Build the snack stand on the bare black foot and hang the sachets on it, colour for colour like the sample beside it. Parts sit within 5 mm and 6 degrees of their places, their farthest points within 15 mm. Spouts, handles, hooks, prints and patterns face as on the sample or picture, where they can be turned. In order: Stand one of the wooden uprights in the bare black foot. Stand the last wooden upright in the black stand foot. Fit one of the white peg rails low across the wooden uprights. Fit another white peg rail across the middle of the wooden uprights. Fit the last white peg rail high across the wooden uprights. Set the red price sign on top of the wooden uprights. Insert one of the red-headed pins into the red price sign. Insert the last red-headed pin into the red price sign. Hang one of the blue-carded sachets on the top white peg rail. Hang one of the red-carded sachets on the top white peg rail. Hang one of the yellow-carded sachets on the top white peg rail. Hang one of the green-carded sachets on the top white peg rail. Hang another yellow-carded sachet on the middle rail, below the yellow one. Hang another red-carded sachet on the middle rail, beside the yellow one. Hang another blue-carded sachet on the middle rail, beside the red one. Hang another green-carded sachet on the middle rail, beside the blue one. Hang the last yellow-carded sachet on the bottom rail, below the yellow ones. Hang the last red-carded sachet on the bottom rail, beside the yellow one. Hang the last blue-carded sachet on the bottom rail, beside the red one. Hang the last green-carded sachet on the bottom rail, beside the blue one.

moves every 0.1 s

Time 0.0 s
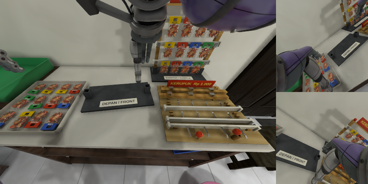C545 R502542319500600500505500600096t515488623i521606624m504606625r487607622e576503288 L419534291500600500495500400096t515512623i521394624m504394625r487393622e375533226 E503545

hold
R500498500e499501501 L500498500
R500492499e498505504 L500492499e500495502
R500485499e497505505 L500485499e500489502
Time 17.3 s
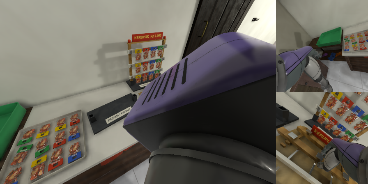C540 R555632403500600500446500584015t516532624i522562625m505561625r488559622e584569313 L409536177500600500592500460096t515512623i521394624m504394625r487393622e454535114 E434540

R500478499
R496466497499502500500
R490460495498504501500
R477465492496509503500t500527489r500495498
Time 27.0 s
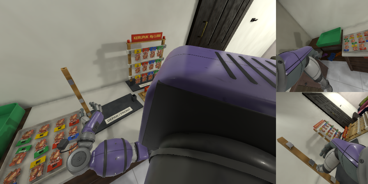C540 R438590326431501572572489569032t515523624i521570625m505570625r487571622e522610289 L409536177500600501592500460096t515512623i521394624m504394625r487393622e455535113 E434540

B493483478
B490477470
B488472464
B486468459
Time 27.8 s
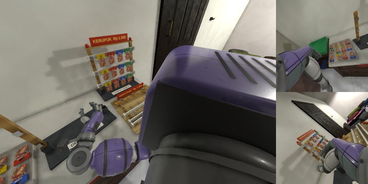C540 R438590326431501572572490569032t515523624i521570625m505570625r487571622e519610288 L409536177500600500592500460096t515512623i521394624m504394625r487393622e455535111 E434540

B489475467
B492481476
B495488484
B498495493
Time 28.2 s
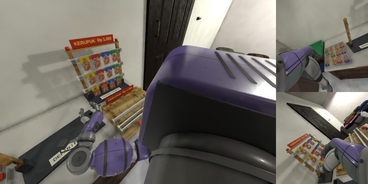C540 R438590326431501572572490569032t515523624i521570625m505570625r487571622e521610289 L409536177500600500592500460096t515512623i521394624m504394625r487393622e454535113 E434540

hold
hold
hold
hold
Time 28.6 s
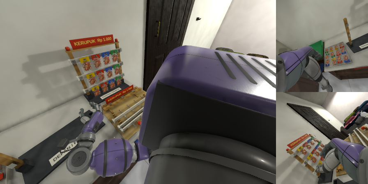C540 R438590326431501572572489569032t515523624i521570625m505570625r487571622e522610289 L409536177500600500592500460096t515512623i521394624m504394625r487393622e454535113 E434540

E501500
E516500
E545500
E579500
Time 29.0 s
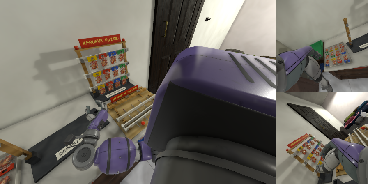C540 R448590332439501579578489561032t515523624i521570625m505570625r487571622e528610287 L404536187500600500587500451096t515512623i521394624m504394625r487393622e443535119 E440540

E603500
E607500
E591500
E558500
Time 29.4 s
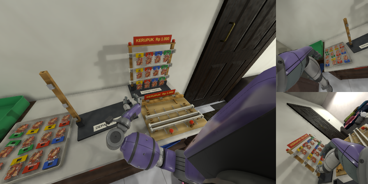C540 R494590345477501597597489523032t515523624i521570625m505570625r487571622e549610271 L395536231500600500560500420096t515512623i521394624m504394625r487393622e402535153 E464540

hold
hold
hold
hold
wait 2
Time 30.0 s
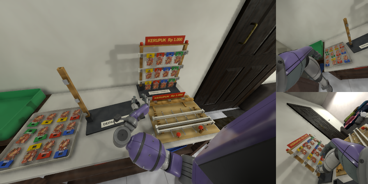C540 R502590345483501599598489517032t515523624i521570625m505570625r487571622e551610268 L395536238500600500554500416096t515512623i521394624m504394625r487393622e397535160 E468540

R508503504497497496500t500501500i500501500r500499500
R517507508494493490500t500505499i500498500m500499500
R528510514490488484500t500501500i500499500
R535513517487485480500t500504499i500498500e564481508
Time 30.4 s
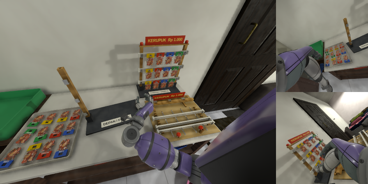C540 R508593349474512596594479527028t515526624i521569625m505569625r487570622e563608269 L395536238500600500554500416096t515512623i521394624m504394625r487393622e397535160 E468540

R540515520485483477500t500499500i500501500e573469512
R540515521484483476500e571458515
R539514521484483476500i500501500e567448519
R540515521484483475500e562437522
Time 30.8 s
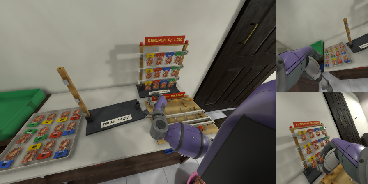C540 R524601357461543581571458556029t515525624i521570625m505569625r487570622e594591276 L395536238500600500554500416096t515512623i521394624m504394625r487393622e397535160 E468540

R539515521484483476500e551428525
R537514521485484477500e539421529
R529511517488487482500
R521508513491491486500
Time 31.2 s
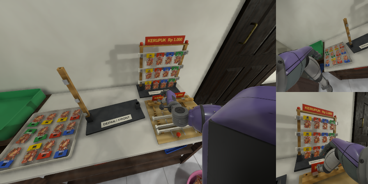C540 R539608365463570561541454579029t515525624i521570625m505569625r487570622e610561287 L395536238500600500554500416096t515512623i521394624m504394625r487393622e397535160 E468540

R517507510493493489500
R518506510493494489500e500457519
R518508511492492488500
R521511513490489485500
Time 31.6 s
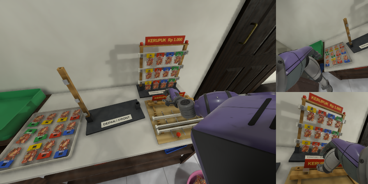C540 R546612369470582548524457587029t515525624i521570625m505569625r487570622e611545293 L395536238500600500554500416096t515512623i521394624m504394625r487393622e397535160 E468540

R527512515489488483500
R531512518488487481500
R532513519487486480500
R526512517489487482500
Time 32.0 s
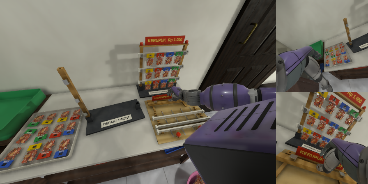C540 R559618376487595528496471596029t515525624i521570625m505569625r487570622e612542292 L395536238500600500554500416096t515512623i521394624m504394625r487393622e397535160 E468540

R518508512492491487500
R510504506496495493500
R504502502498498497500
R501501500
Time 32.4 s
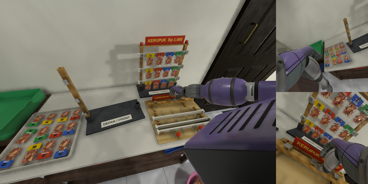C540 R565621379496598520484480597029t515525624i521570625m505569625r487570622e611540295 L395536238500600500554500416096t515512623i521394624m504394625r487393622e397535160 E468540

hold
hold
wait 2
R499500499
hold
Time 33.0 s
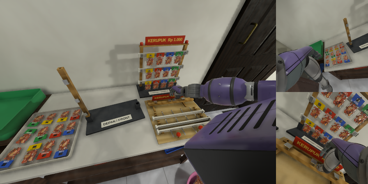C540 R565621379497598520484480597029t515525624i521570625m505569625r487570622e611540295 L395536238500600500554500416096t515512623i521394624m504394625r487393622e397535160 E468540

hold
R500509500
R500517500
R500522501501500500500
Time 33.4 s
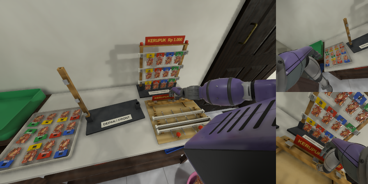C540 R565624379497598520484480597029t515525624i521570625m505569625r487570622e609539298 L395536238500600500554500416096t515512623i521394624m504394625r487393622e397535160 E468540

R500522500
R500520499500500500500
R500515499498500500500
R501507497494500499500
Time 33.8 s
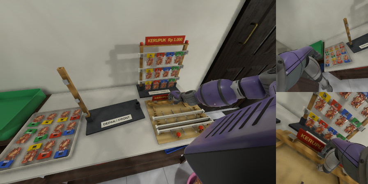C540 R565632378497598520484480597029t515525624i521570625m505569625r487570622e603537304 L395536238500600500554500416096t515512623i521394624m504394625r487393622e397535160 E468540

R501502494490499499500
R500499495489496498500
R499499498489493498500e493489508
R499499500492494499500
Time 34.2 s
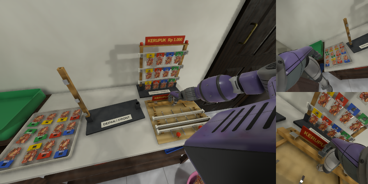C540 R565633376499600505478495597030t515525624i521570625m505569625r487570622e602534306 L395536238500600500554500416096t515512623i521394624m504394625r487393622e397535160 E468540

R500499501495495499500
hold
Ri500499500
hold
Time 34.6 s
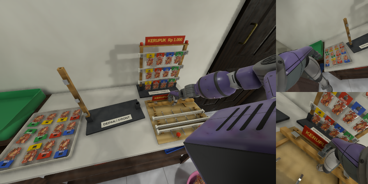C540 R565633376500600500474500597030t515525624i521570625m505569625r487570622e599531308 L395536238500600500554500416096t515512623i521394624m504394625r487393622e397535160 E468540

Rt500501500i500498500m499498500r500497500
Rt500504500i500496500m499495500r500494500
Ri500496500
Ri500495500m500495500r500494500
Rt500503500i500495500m500495500r500494500
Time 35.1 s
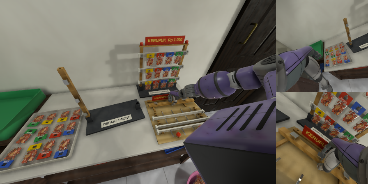C540 R565633376500600500474500597021t515528624i521566625m504564625r487564622e599531308 L395536238500600500554500416096t515512623i521394624m504394625r487393622e397535160 E468540

Ri500495500m500495500r500494500
Rt500503500i500495500m500495500r500494500
Rt500501500i500499500m501500500r500497500
Rt501512497i499495498m501498499r501498499
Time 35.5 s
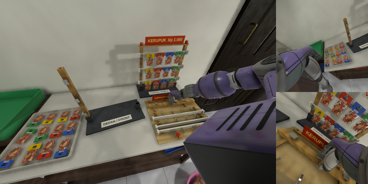C540 R565633376500600500474500597017t515528625i521561626m504560626r487558622e599531308 L395536238500600500554500416096t515512623i521394624m504394625r487393622e397535160 E468540

Rt502523492i499489496m501496497r501498499
R500500500t503530488i499485494m500492496r501496498
Rt502528489
Ri499483494m500491497r500495498
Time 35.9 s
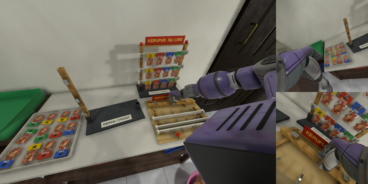C540 R565633376500600500474500597014t516532624i521562625m504560625r488558622e599531308 L395536238500600500554500416096t515512623i521394624m504394625r487393622e397535160 E468540

hold
hold
R500490499t502528489
R500478499e501480497 Le499500500
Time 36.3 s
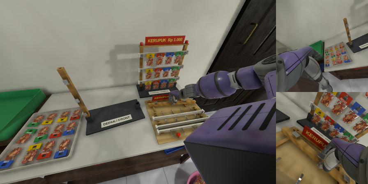C540 R565631376500600500474500597014t516531624i520561625m504559625r487557621e600530308 L395536238500600500554500416096t515512623i521394624m504394625r487393622e397535160 E468540

R498468498500501501500e499471497
R497461497501502502500e501465492
R492464496504506507500e511481484
R484469496507510512500e519498478
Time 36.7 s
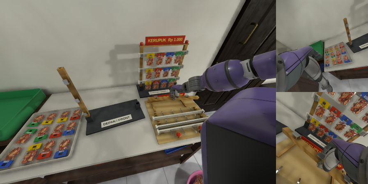C540 R563616375495600503478495597014t516531624i520561625m504559625r487557621e602519304 L395536238500600500554500416096t515512623i521394624m504394625r487393622e397535160 E468540

R477474494509512516500e518507480
R470472493512515520500t500528488e515508482
R466470493514517523500e512511486
R464470493514518524500
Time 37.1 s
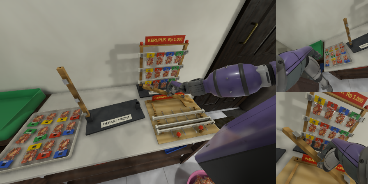C540 R550604372470593523503477597014t516532624i520561625m504559625r487557621e609523296 L395536238500600500554500416096t515512623i521394624m504394625r487393622e397535160 E468540

R463469493515518524500
R463470492515518525500
R463470493515517525500
R463471492515518524500t499527489r501497499
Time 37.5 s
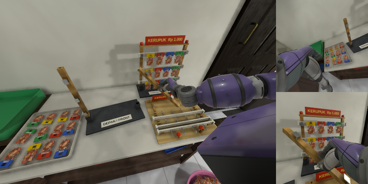C540 R534590370450569552539465585014t516532624i520562626m504559625r487557621e609533297 L395536238500600500554500416096t515512623i521394624m504394625r487393622e397535160 E468540

R463472493514518524500
R463473493514518524500
R461472493515518524500
R460474493515518524500
